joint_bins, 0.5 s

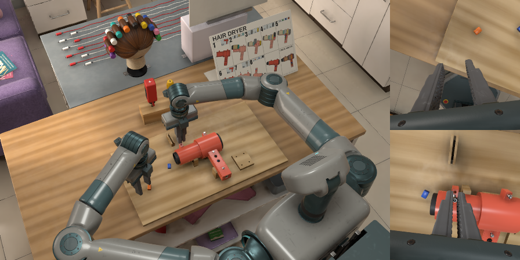R joints 86 12 -83 80 -95 95 -102, 660 -2 121, -1 0 -100, -19 -98 0, 8. L joints 92 49 -83 116 -85 97 -92, 539 248 180, 0 0 -100, 35 -94 0, 38. Torso joints 665. Base. Camera -149 546 1502, 47 -36 -80, -60 -80 0

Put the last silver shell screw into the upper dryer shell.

128 128 128 128 128 128 128 0 128 128 128 128 128 128 128 76 128 128 128 128
